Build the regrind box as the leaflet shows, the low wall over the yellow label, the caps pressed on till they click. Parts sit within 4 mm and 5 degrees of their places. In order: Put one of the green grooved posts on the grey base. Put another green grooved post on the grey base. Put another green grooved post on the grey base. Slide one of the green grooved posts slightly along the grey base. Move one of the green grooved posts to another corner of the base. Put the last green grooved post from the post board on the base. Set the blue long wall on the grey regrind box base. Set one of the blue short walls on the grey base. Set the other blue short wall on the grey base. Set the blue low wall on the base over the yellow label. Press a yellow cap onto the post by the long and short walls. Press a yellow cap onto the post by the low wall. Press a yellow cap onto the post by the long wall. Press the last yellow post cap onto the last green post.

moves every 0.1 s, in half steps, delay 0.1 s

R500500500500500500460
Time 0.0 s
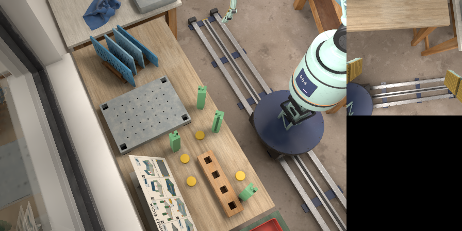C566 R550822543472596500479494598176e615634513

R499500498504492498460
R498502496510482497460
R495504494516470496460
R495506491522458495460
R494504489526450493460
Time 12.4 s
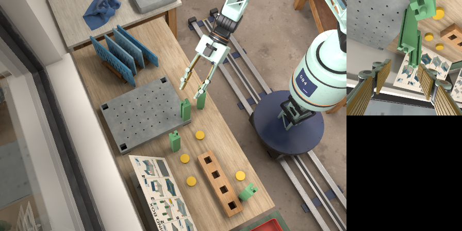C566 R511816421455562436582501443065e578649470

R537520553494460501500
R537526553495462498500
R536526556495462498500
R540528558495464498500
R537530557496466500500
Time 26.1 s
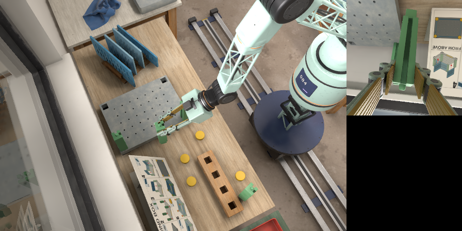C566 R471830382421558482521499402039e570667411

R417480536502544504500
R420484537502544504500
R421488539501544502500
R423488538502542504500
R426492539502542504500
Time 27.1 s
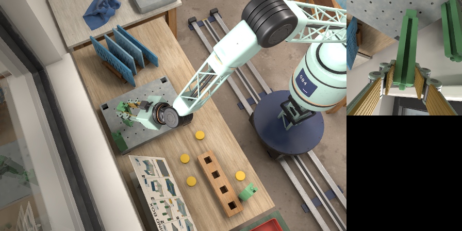C566 R433825401429559538453500412039e562682402

R428504551502540504500
R429504553503538505500
R427506554503536505500
R428506556503534505500
R432510556503530505500
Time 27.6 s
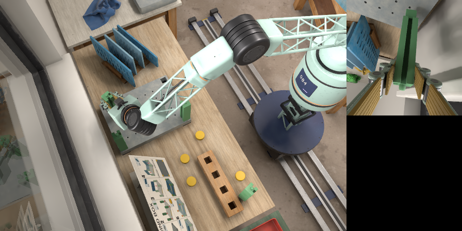C566 R414825414448560561424501435039e548704402

R439510552504526507500
R444512548505522506500
R453522540505518506500
R467534531505512506500
R482526518505506506500
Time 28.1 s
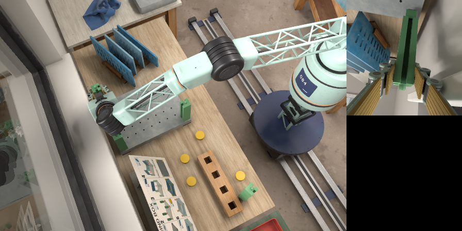C566 R399831426461559570412497453039e534736406

R494508510
hold
R504496503501500497500
R513514504496520484500
hold
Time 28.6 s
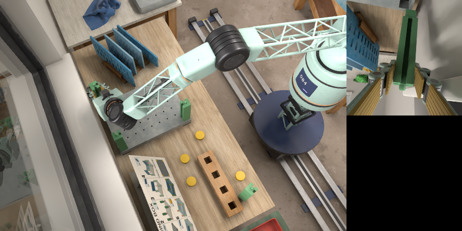C566 R399831428451556567416492446039e537724408

R501496502
hold
hold
R520492508
R544486520
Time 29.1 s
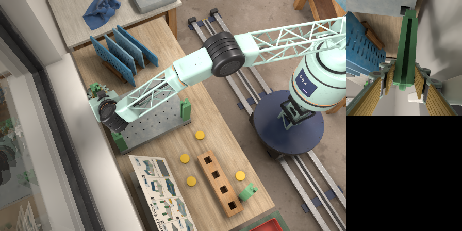C566 R399831428457559568412491453039e535731407

R569482532
R584486540498502496500
R592492547501504493500
R596494549
R597496546503508492500
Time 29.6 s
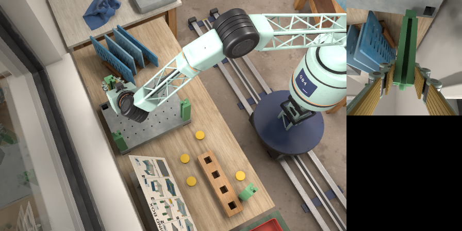C566 R418828437455558568414491450039e543708411

R598498548
R595500547503508492500
R598502548503508494500
R598500548503506494500
R596500549503506494500
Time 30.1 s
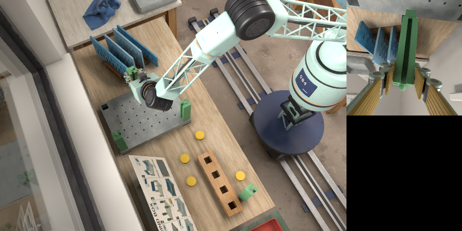C566 R446828450457557570413494451039e552688416

R594500550503506494500
R592502551503508494500
R591504554503506494500
R589506553503506494500
R571512544
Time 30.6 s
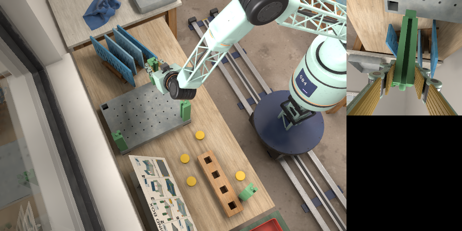C566 R468829462459557571413497452039e557679420

R544522529
R519522515
hold
hold
hold
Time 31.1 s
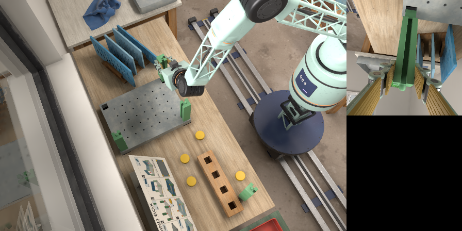C566 R476833468462557573411499454039e557678422

R499500498500500500500
R501502497
R501508497500502500500
R499516498
R499522498
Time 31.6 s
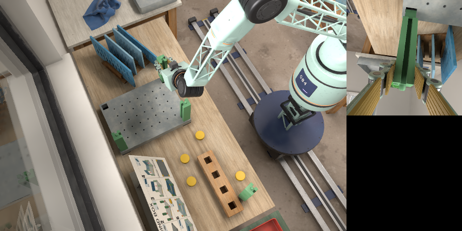C566 R477834467462557573411499455039e557679421

R500524500
R500528500
R500528500
R500526500
R500520500
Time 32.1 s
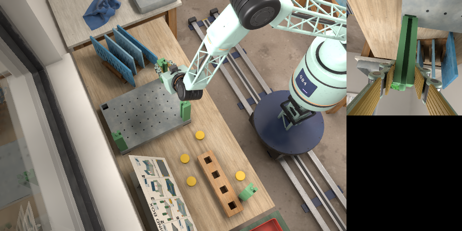C566 R476841467463557573411499455039e553684420

R500512500
hold
hold
hold
R500504500497500499523
hold
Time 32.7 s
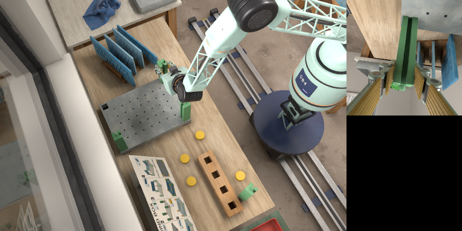C566 R476843467462557573411499455039e552686420

hold
hold
hold
hold
hold
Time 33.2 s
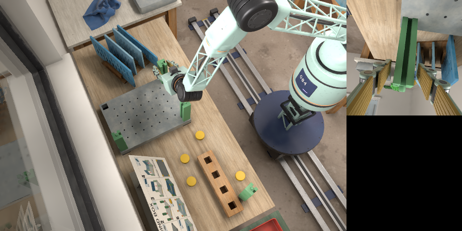C566 R476843467463557573411499455063e552686420

hold
R502466499500492500500
R502432499499484498500
R504406500497474499500
R504406500496468497500
R508408498496464497500
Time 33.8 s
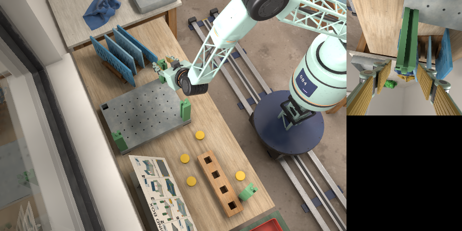C566 R477831467455558568416499445063e560674423

R513408495495462496500
R519418488495462496500
R528426481495462496500
R536442465495460496500
R539460450497460495500
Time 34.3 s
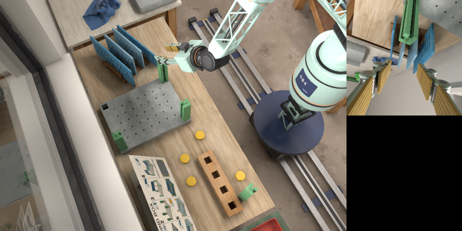C566 R482807463436562545442500418063e585646438

R538482439497462495500
R536498431497462495500
R535504430497460495500
R533508426497460495500
R532510427495460496500
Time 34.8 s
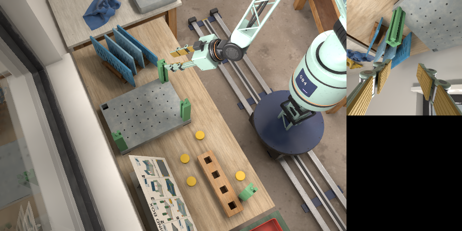C566 R491804449427564523470501404063e594639440

R533514426495460496500
R539518428497458495500
R544524429498458496500
R549534438496458497500
R554548447495458496500
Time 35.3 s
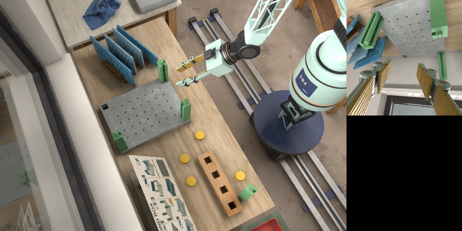C566 R502807431426567498504502400063e596637440

R556566460495458496500
R552580470497458495500
R539598480498462496500
R527606486496468497500
R509612486496478497500
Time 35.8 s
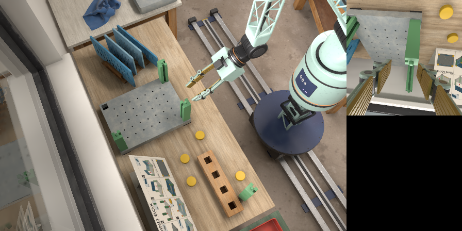C566 R515824421432569475537502407063e580648444

R493610486
R481598485
R473582487
R483546493
R494518497
